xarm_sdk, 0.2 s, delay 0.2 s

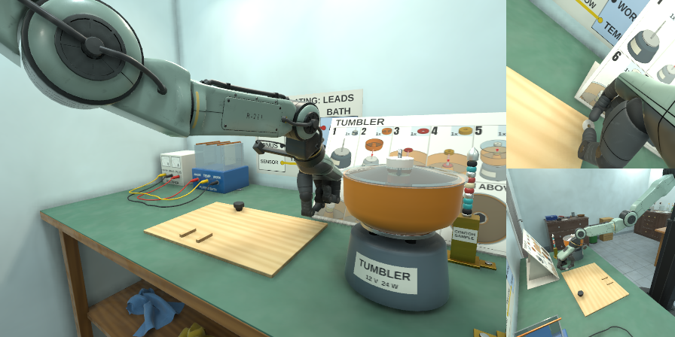R 827 76 39, 0 0 -100, 97 25 0, 5, tips 22 38 129, 24 72 131, 8 53 80, -14 50 72. Camera 334 -336 272, 59 79 -18, 79 -61 -4
arm.set_servo_cartesian([827.0, 76.3, 38.6, 179.8, 0.1, 104.7])
arm.set_gripper_position(37)
arm.move_thumb(22.0, 38.0, 128.9)
arm.move_index(24.0, 71.5, 130.7)
arm.move_middle(7.7, 52.7, 80.4)
arm.move_ring(-13.5, 49.8, 71.8)

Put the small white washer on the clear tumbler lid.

arm.set_servo_cartesian([826.3, 76.3, 42.9, 179.9, 0.1, 104.7])
arm.set_gripper_position(10)
arm.move_thumb(23.0, 40.0, 127.8)
arm.move_index(24.1, 68.9, 129.5)
arm.move_middle(7.7, 52.7, 81.4)
arm.move_ring(-13.5, 49.6, 73.0)
